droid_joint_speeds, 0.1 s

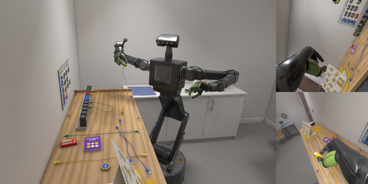R joints 13 97 26 127 120 -60 65, 345 -209 437, -1 74 -67, 100 -4 -5, 2, tips 19 35 124, 16 59 125, 6 45 63, -10 43 56, -22 42 51. L joints 89 121 -91 128 -1 27 57, 367 368 329, 83 -18 -53, -28 70 -66, 6, tips 15 -32 124, 15 -63 125, 6 -43 74, -10 -40 66, -22 -39 59. Torso joints 441. Base. Camera 1538 770 781, -76 -54 -35, -59 81 3

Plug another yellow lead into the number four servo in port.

[-0.04, -1.26, 0.57, -0.09, -0.59, -1.35, -0.26, 1.00, 0.003, 0.025, -0.010, 0.005, -0.026, -0.011, 0.000, 0.000, 0.000, 0.000, 0.000, 0.000, 0.000, 0.000, 0.000, -0.02, 0.01, 0.04, 0.00, 0.00, 0.01, 0.03, 0.93, 0.000, 0.000, 0.000, 0.000, 0.000, 0.000, 0.000, 0.000, 0.000, 0.000, 0.000, 0.000, 0.000, 0.000, 0.000, -0.009, 0.000, 0.000, 0.00]
